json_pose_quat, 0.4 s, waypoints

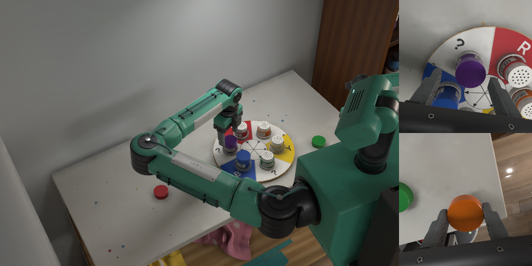R 436 -270 50, 1 1 -100, 0 -100 -1, 50. L 562 166 95, 0 0 -100, 51 -86 0, 70. Base. Camera -598 686 1465, 65 -23 -73, -38 -92 -4
{"right": {"position": [0.436, -0.270, 0.050], "rotation": [0.005, -1.000, -0.001, -0.003], "gripper": 0.050}, "left": {"position": [0.562, 0.166, 0.095], "rotation": [0.002, 0.965, 0.263, 0.000], "gripper": 0.070}, "base": [0.000, 0.000, 0.000]}

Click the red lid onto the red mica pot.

{"right": {"position": [0.469, -0.207, 0.102], "rotation": [0.004, -1.000, -0.001, -0.002], "gripper": 0.038}, "left": {"position": [0.539, 0.258, 0.119], "rotation": [0.002, 0.965, 0.263, -0.001]}}
